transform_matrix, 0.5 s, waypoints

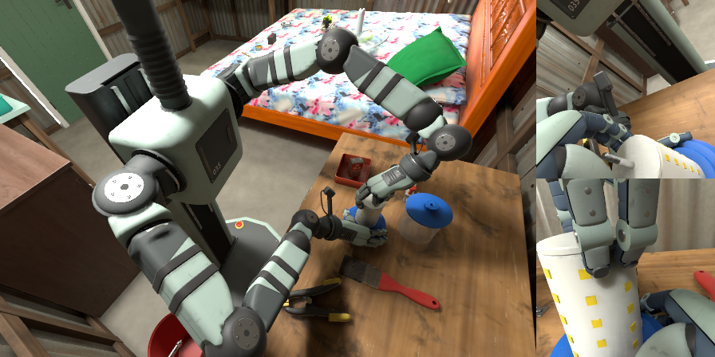R 505 49 793, 31 76 -57, 93 -37 0, 81, tips 14 -23 97, 19 90 104, 4 94 104, -9 92 102. L 504 53 893, 0 0 -100, 86 51 0, 54, tips 15 -7 104, 21 -73 105, 6 -74 105, -8 -36 47. Base. Camera 433 -351 1398, -31 59 -75, 93 36 -10
right matrix: 0.215 0.927 0.307 0.505 0.526 -0.374 0.764 0.049 0.823 -0.003 -0.568 0.793; gripper: 0.081; thumb: 0.014 -0.023 0.097; index: 0.019 0.090 0.104; middle: 0.004 0.094 0.104; ring: -0.009 0.092 0.102
left matrix: -0.507 0.862 -0.003 0.504 0.862 0.507 0.004 0.053 0.005 -0.001 -1.000 0.893; gripper: 0.054; thumb: 0.015 -0.007 0.104; index: 0.021 -0.073 0.105; middle: 0.006 -0.074 0.105; ring: -0.008 -0.036 0.047
base: 0.000 0.000 0.000

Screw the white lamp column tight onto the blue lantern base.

right matrix: 0.214 0.929 0.302 0.504 0.531 -0.370 0.762 0.050 0.820 -0.002 -0.573 0.790; thumb: 0.007 -0.003 0.104; index: 0.017 0.066 0.107; middle: 0.005 0.078 0.106; ring: -0.008 0.080 0.104
left matrix: -0.992 0.126 -0.002 0.503 0.126 0.992 0.015 0.052 0.004 0.014 -1.000 0.892; gripper: 0.067; thumb: 0.013 0.001 0.104; index: 0.019 -0.079 0.105; middle: 0.006 -0.079 0.105; ring: -0.008 -0.034 0.054
